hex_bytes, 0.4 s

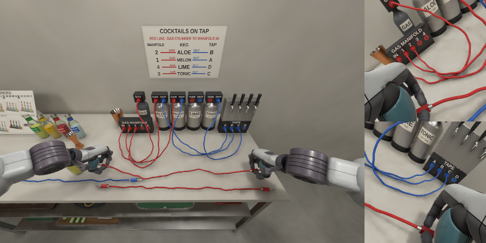R 345 544 316, 0 100 -2, 3 2 100, 1, tips 24 41 133, 27 71 136, 9 55 79. L -384 551 344, -1 100 -2, -12 -2 -99, 1, tips 25 -41 133, 27 -71 136, 9 -54 86. Base. Head 0 38. Camera 607, 0 61 79, 100 0 0

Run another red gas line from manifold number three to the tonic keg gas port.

A24A0C44A8567943EBFFF80080080080080080080080080091880854B790761BBEFFF8007F27F47FD81B7E28008007F2800800800800800
